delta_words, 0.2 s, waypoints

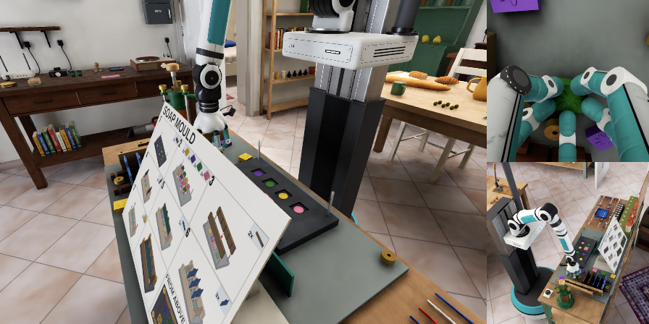R -107 404 731, -1 100 0, -13 0 -99, 27, tips 0 -20 145, 19 -8 145, 13 17 145, -13 18 145, -19 -8 144. Base. Camera 441, 0 52 86, 100 0 0

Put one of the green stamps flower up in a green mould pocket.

R right 1 down 4 away 1 tipaway 0 open 19t500488502i512498502m505508501r495508501l489498503 B500500500
